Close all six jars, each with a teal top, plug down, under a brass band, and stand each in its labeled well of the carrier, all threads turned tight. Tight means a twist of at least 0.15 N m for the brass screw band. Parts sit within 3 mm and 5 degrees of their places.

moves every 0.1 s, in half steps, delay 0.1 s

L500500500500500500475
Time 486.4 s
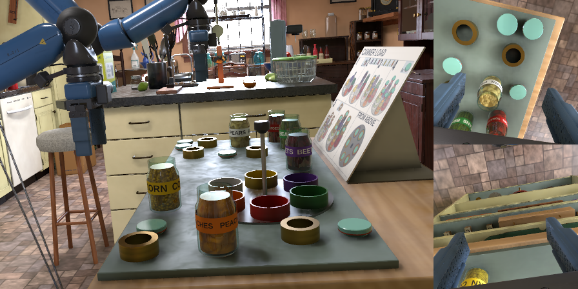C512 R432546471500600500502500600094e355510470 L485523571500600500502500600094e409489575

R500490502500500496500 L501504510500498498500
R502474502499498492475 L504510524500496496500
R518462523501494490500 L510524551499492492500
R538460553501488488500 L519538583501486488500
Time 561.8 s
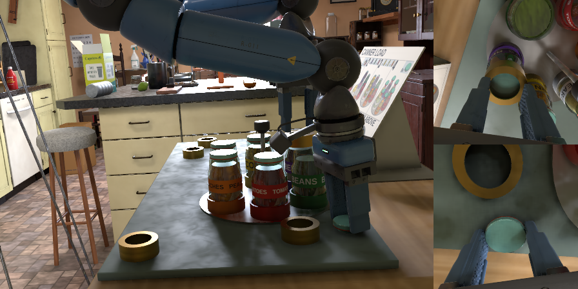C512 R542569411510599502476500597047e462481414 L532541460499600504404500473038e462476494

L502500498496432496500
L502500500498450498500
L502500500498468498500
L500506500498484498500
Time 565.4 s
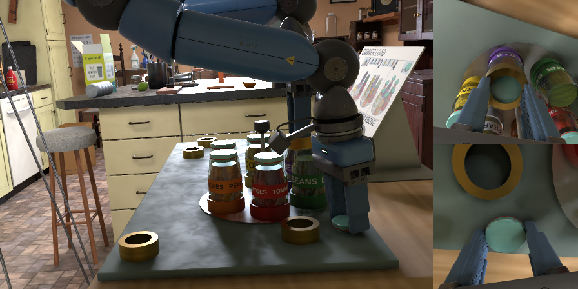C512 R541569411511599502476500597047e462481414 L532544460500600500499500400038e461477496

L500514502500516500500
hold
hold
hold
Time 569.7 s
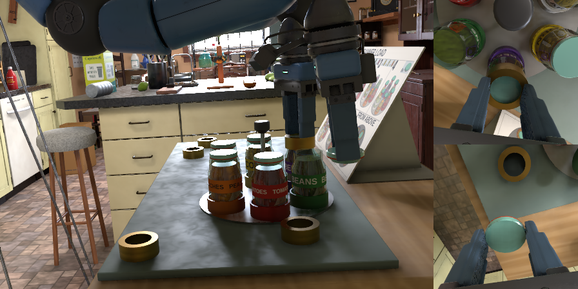C512 R537538396510599499516500599047e452489410 L532544460500600500471500596038e461478496

L498514502500608500500
L498514500500608502500
L498514500502608502500
L498514502500608500500
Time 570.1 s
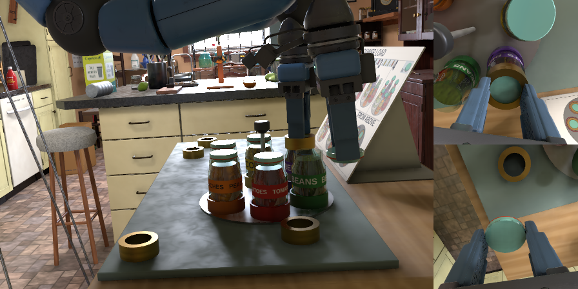C512 R536538396510599499516500599047e453489410 L532544460500600500549500587038e461477496

L498518502500608500500
L498522502500608500500
L498526502500608500500
L498532502502608500500
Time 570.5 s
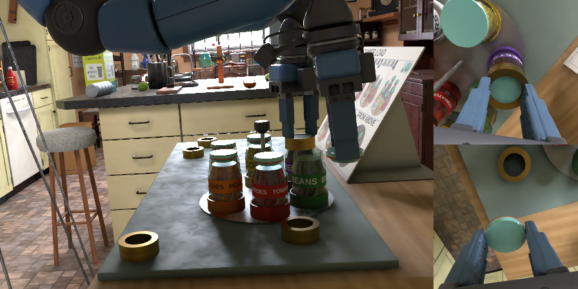C512 R536538396510599499516500599047e453489410 L532544460500600500597500526038e461477496

L498536502502608500500
R506504499500500500500 L498542502500608500500
L498544502500608500500
L498546502502608500500
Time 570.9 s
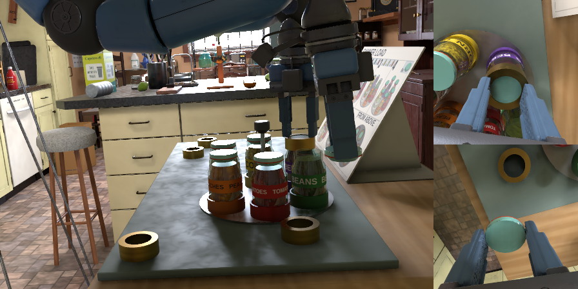C512 R536538397511599498516500599047e452489410 L532544460500600500586500448038e462476495

L498548502500600500500
L498548502500590500500
L498546502500578500500
L498546504500570502500
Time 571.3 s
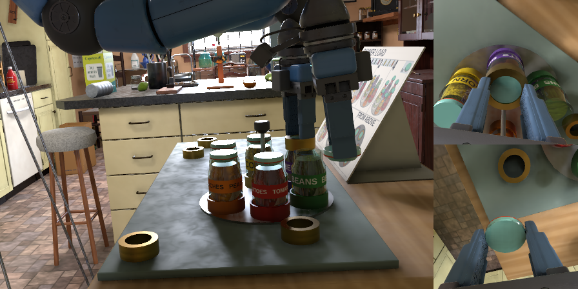C512 R536538397511599498516500599047e452489410 L532544460501600500529500404039e462476495

L498546504500560502500
L498546504500548502500
L498546504500532500500
hold
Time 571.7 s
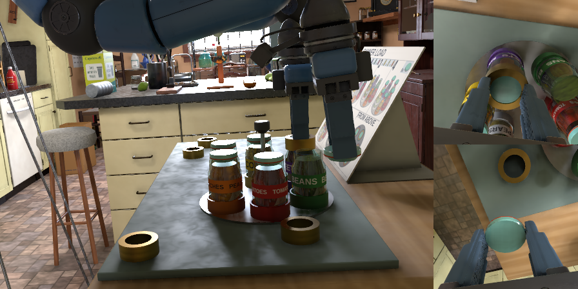C512 R536538397511599498516500599047e452489410 L532544460501600500486500401039e463476495

hold
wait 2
R510506497
R514508497
R516510497
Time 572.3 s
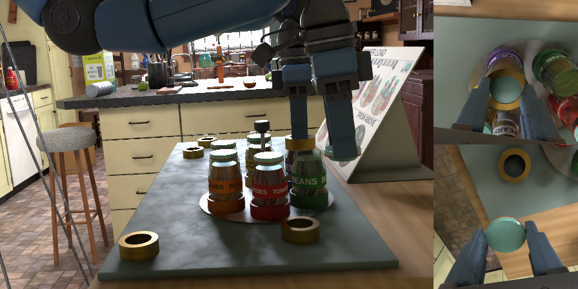C512 R536538396511599498516500599047e452489410 L532544460501600500481500402039e462476495

hold
hold
L498524502
R508506501 L498502502500502502500
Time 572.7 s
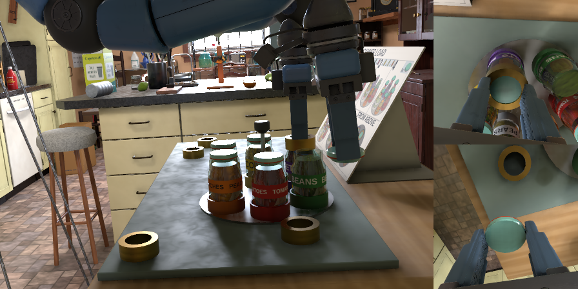C512 R537538396511599498516500599047e453488410 L532544460501600500481500402039e462476495

R505504516500498502500 L498484504500496502500
R497500534500494500500 L497470508500482500537
R488496563500486498500 L489468533500452498500
R485496592500480498500 L484476562500422498500
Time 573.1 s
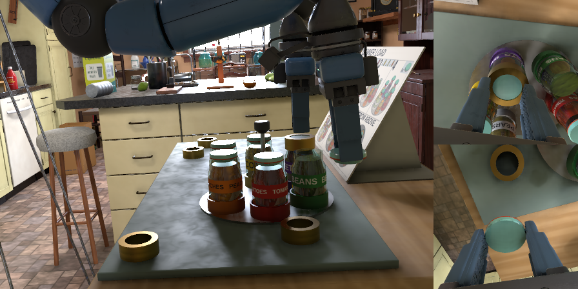C512 R538539401510599499512500599047e453489411 L533540461500600500492500400038e461479496

R486496610500478500500 L482488582500404500500
R487500618500478502500 L484500590500394502500
R490504611500478500500 L486512590500390502500
R491504599500480500500 L486518586500390500500
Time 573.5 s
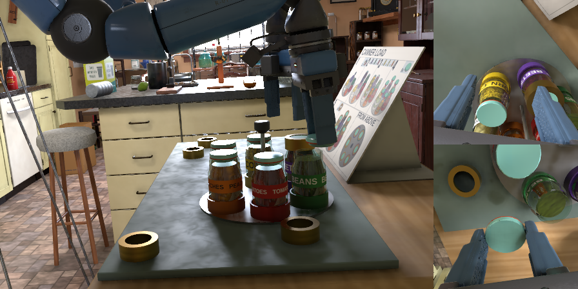C512 R534539425510599500495500600047e450492420 L528538479500600500562500422075e455488505

R493500571500486500500 L482520584500392500500
R494498543502490500500 L480522584500392500500
R496500518 L482526586500390500500
R499500506 L484530586500390502500
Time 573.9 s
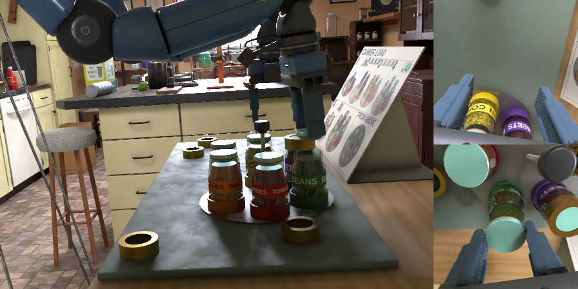C512 R533539439510599501485500599047e449492427 L525543498501600499600499494075e448495515

L484530584500392502500
R500500500 L484530584502392500500
L484530586502390500500
L484528586500392500500
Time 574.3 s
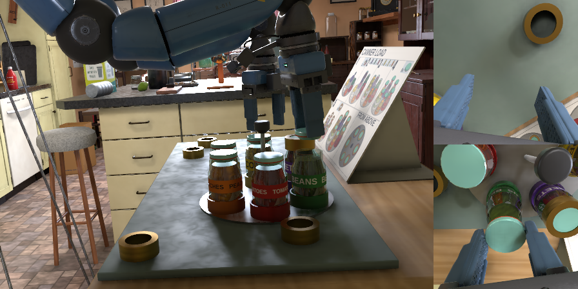C512 R533539439510599502485500599047e449492427 L522550517500600500572500570075e443499522

L483526580500396500500
L485526572500406500500
L489518553500430500500
L493510533500458500500
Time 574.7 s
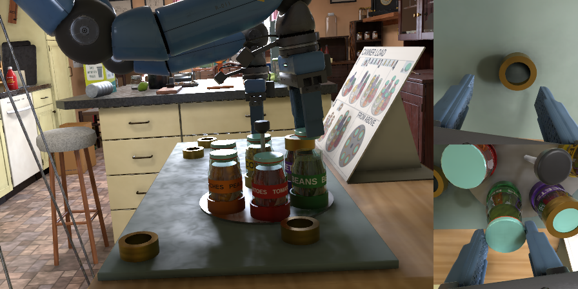C512 R533539439510599502485500599047e449492427 L518555534500600500505500600075e439501529

L497504514502480500500
L498502504
L500500500500500500500
hold
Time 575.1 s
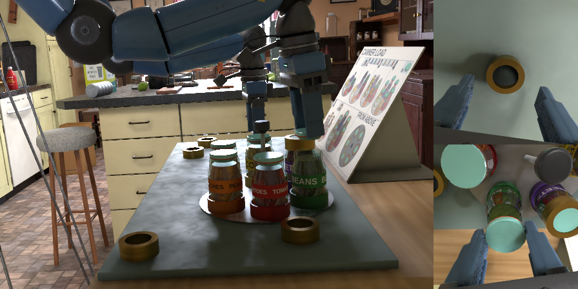C512 R533539439510599502485500599047e449492427 L518556537500600500491500600075e438501530

hold
hold
R498498500
R496496500
R492496501
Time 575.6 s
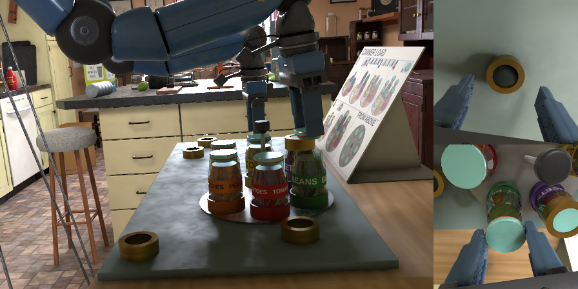C512 R533539439510599502485500599047e449492427 L518556537500600500492500600075e438501530

R492496501
hold
hold
hold
R502508500 L500512500
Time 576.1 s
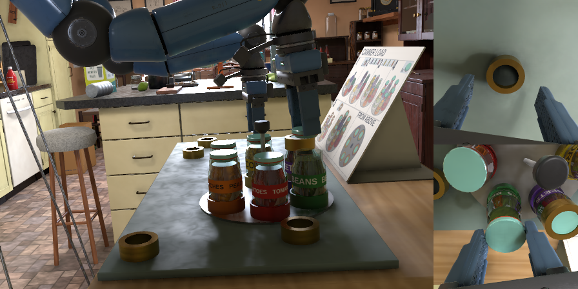C512 R532538439510599502485500599047e448493427 L518556537500600500492500600075e438501530

R502518500498500502500 L498528498
R502526498 L498542498
R502528498 L500548500
R500526498 L500544500
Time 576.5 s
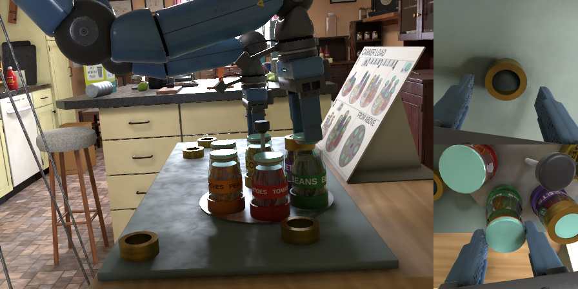C512 R532542439509600501485500599047e448492427 L518562537500600500492500600075e438501530

R500520500 L498532500
R498510500 L498518500
R498502500 L500508500
hold
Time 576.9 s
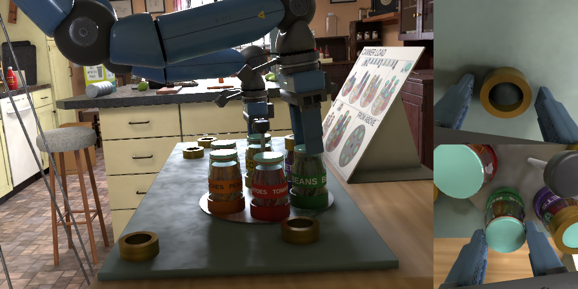C512 R533546439509600501485500599047e448492427 L518569537500600500492500600075e438501530

hold
hold
R500500500500500500518 L498500500500500500470
hold
hold
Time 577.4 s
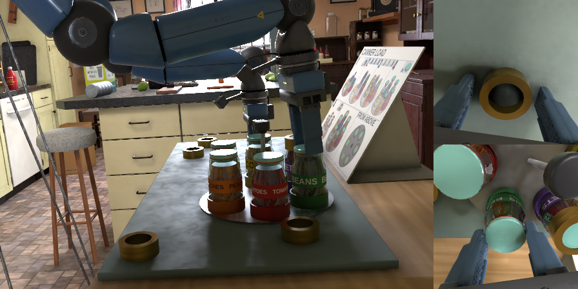C512 R532546439509600501485500599047e448493427 L518570537500600500492500600075e439501530

hold
hold
hold
R498490500 L500490500500498500500
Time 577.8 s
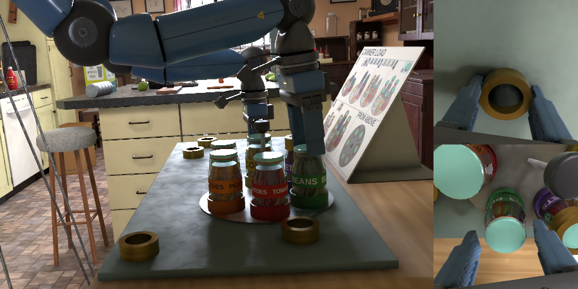C512 R532546439509600501485500599065e448493427 L518570537500600500492500600055e438501530

R498476500500502500500 L500474498500494500500
R481462490500506500510 L494460476500476500500
R447454471500510502500 L483454443500448502500
R419460451500514504500 L474452414500426502500
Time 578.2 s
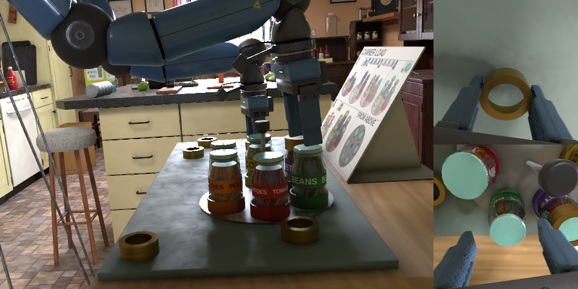C512 R529540438509600501488500599075e447493426 L517564533500600500478500597055e437501529

R402474443500516504500 L470450396500416500500
R396494440498516504500 L469452388500410500500
R396514440499516506500 L467454389500408500500
R398528443501518506500 L469454388498408500500
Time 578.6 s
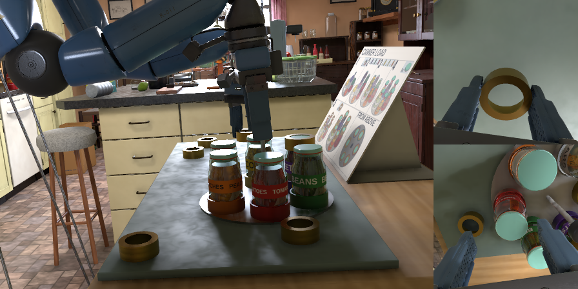C512 R508536425507600500500500600075e431502422 L510553510500600501423500564055e432504523

R402540445501518506500 L471454390498408500500
R404546445499516506500 L472456390498410500500
R405546447498516504500 L469464388500410500500
R407544449500516504500 L469472388500410500500
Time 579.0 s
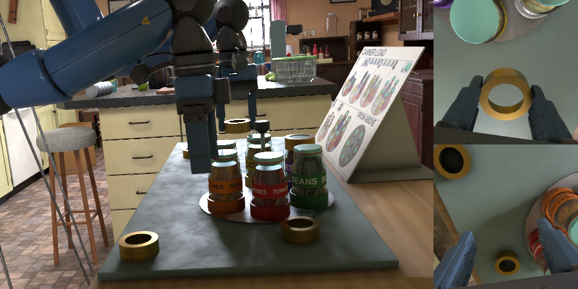C512 R487545413503600499513500599075e411509418 L504543486500600500400500500055e431503515

R409542448501514506500 L470480392498416500500
R415540452500514504500 L473490402498424500500
R436530466500510502500 L481498429498444500500
R462518480498506502500 L490498457498466500500
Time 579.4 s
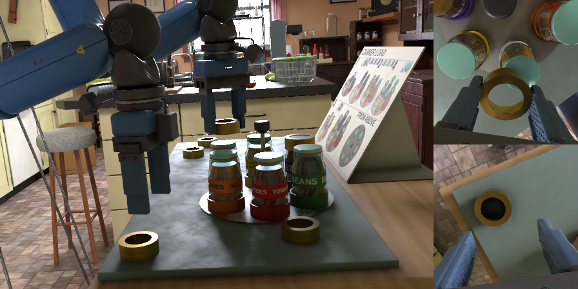C512 R468554403501600500523500597075e392510419 L497540464500600501417500444055e432501506

R483508492 L494500482498482500500
L500500496500494500500
hold
hold
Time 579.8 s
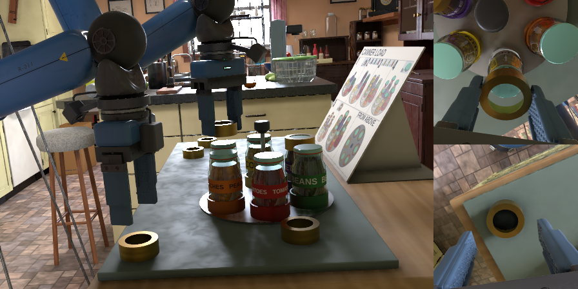C512 R464556401500600499525501597075e388510421 L496540460500600500424500435055e432501504

hold
hold
R500500498
hold
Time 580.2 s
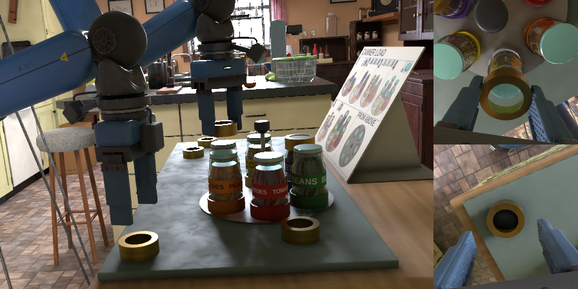C512 R464556401500600499525501597075e388510421 L496540460500600500424500435055e432500504

hold
hold
R498512500502500500500 L498508500
R498528500 L498518500
R498542500502502500500 L498526500
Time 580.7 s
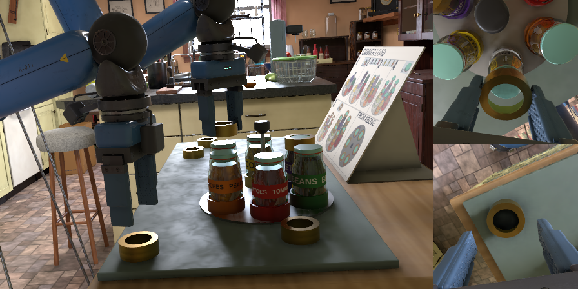C512 R464557401500600500525500597075e388510421 L496541460500600500424500435055e432501504

R500552502 L500528500
R500546502 L500526500
R500532500500500500470 L500522500498504500500
R498518500 L500512500498528500500
